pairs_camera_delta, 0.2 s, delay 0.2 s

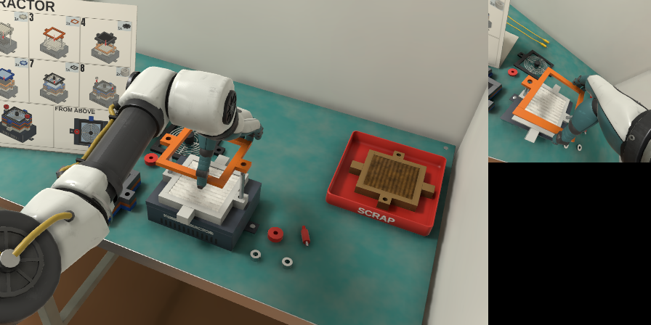R -41 -8 861, -10 71 70, 39 -62 68, 96, tips 15 -18 120, 21 113 120, 4 113 121, -13 112 119, -28 107 100. Base. Camera 733, 6 -73 -69

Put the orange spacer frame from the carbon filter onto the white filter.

position x=+0 y=+6 z=+5 thumb thumb_x=-2 thumb_y=+21 thumb_z=+4 index index_x=+0 index_y=-19 index_z=+5 middle middle_x=+0 middle_y=-3 middle_z=+1 ring ring_x=+0 ring_y=-9 ring_z=+3 | base forward=+0 left=+0 turn_left=+0.0
